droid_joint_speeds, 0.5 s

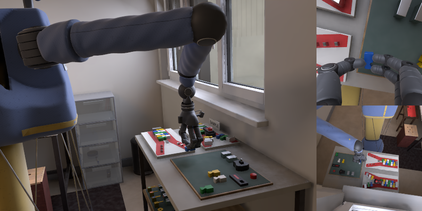R joints 97 42 -117 117 -69 -6 -109, 642 -237 67, 0 -1 -100, 2 -100 1, 16, tips 0 -22 159, 15 17 160, -15 16 160. Torso joints 738. Camera 59 -1309 537, 37 90 -21, 92 -39 -7

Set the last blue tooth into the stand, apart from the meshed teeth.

[-0.09, -0.44, 0.09, -0.14, -0.02, 0.02, 0.19, 0.99, 0.000, 0.000, 0.000, 0.000, 0.000, 0.000, 0.000, 0.000, 0.000, 0.006]
